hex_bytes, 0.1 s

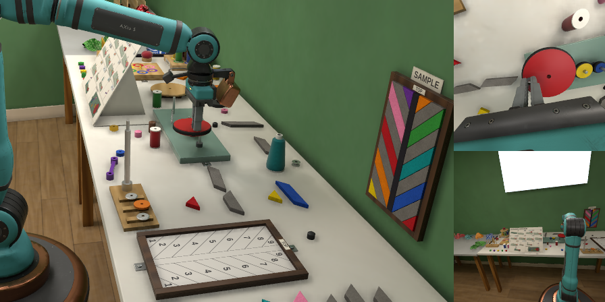R -35 576 1442, 0 100 -1, -32 0 95, 7. Base. Camera 690, 3 41 91, 100 -8 0

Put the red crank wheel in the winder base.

7D582083E800800800FFF800800800
